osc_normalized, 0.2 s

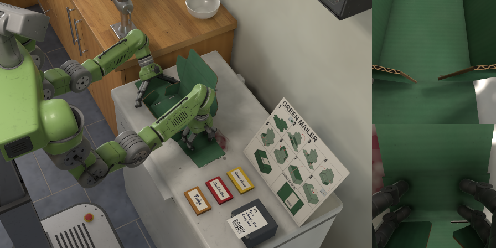R 585 -98 18, 0 0 -100, -100 -6 0, 61, tips 19 -38 147, 18 39 147, -18 39 147, -18 -40 147. L 552 154 17, 5 -71 -70, -100 -7 0, 126, tips 18 101 127, 18 -100 130, -18 -102 129, -18 102 129. Base. Camera -55 -1093 1623, 31 53 -79, 88 -48 2

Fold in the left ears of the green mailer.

[0.000, 0.000, 0.000, 0.000, 0.000, 0.000, 0.27, 0.000, 0.000, 0.000, 0.000, -0.006, 0.000, 0.000, 0.000, 0.000, 0.000, 0.000, 0.000, 0.002, 0.001, 0.003, 0.000, 0.000, 0.000, -1.00, 0.000, -0.019, 0.016, 0.000, -0.007, -0.001, 0.000, 0.018, 0.013, 0.000, -0.015, 0.012, 0.000, 0.000, 0.000]
